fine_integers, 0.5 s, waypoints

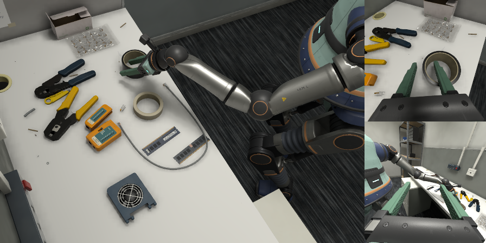R 438 -106 315, -22 97 -7, 97 23 4, 80. L 708 228 41, 73 -13 -68, -17 -99 2, 45. Camera 403 996 1016, 6 -54 -84, -96 -28 11
43809,-10603,31527,-10600,-13929,-10458,8000,70844,22756,4118,27929,-2268,12269,4502

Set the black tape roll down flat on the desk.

43795,-10606,31528,-10598,-13929,-10458,8000,70838,22768,3267,27917,-2273,12298,4502
